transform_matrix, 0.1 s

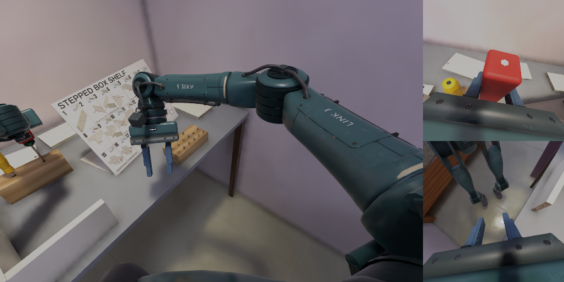R 458 -30 186, -54 13 -83, 24 97 0, 40. L 762 338 209, 75 39 -53, 46 -89 -1, 42. Base. Head -22 42. Camera 107 -31 579, 69 -28 -67, -37 -93 0
right matrix: -0.807 0.238 -0.540 0.458 0.197 0.971 0.132 -0.030 0.556 0.000 -0.831 0.186; gripper: 0.040
left matrix: 0.473 0.455 0.754 0.762 0.237 -0.890 0.389 0.338 0.849 -0.005 -0.529 0.209; gripper: 0.042
base: 0.000 0.000 0.000
head: -0.382 0.733

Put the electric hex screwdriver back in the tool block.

left matrix: 0.471 0.455 0.756 0.762 0.236 -0.891 0.389 0.338 0.850 -0.005 -0.527 0.191; gripper: 0.032
